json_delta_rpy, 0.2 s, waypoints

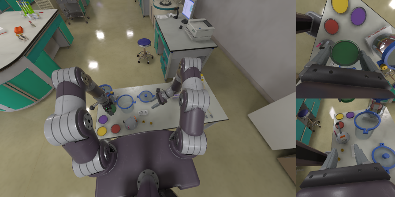R 405 -107 237, -7 75 -65, 100 9 0, 52. L 422 233 220, 1 0 -100, 95 31 1, 89. Base. Camera 12 -10 966, 52 -9 -85, -16 -99 0

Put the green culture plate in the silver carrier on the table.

{"right": {"position": {"x": 0.0, "y": -0.5, "z": 0.0}, "rotation": {"roll": 0.0, "pitch": 0.0, "yaw": -0.1}}, "left": {"position": {"x": -22.5, "y": -44.9, "z": 21.2}, "rotation": {"roll": -0.1, "pitch": 0.4, "yaw": -0.1}, "grip": 0.93}, "base": {"forward": 0.0, "left": 0.1, "turn_left": 0.0}}
